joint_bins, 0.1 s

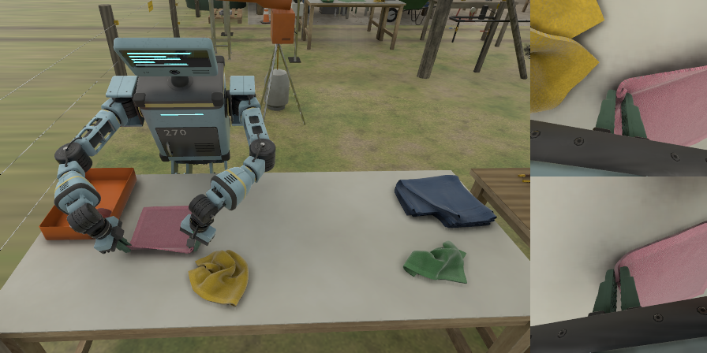R joints 100 26 -80 57 101 -86 121, 591 -169 33, -23 35 -91, -97 0 25, 7. L joints 104 16 -90 62 98 -76 -163, 590 65 29, -12 -27 -96, -41 -86 29, 10. Torso joints 412. Base. Camera 1425 269 931, -81 5 -58, 5 100 1

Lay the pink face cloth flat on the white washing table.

128 127 128 126 128 128 127 47 128 128 127 128 127 128 133 47 128 128 128 128
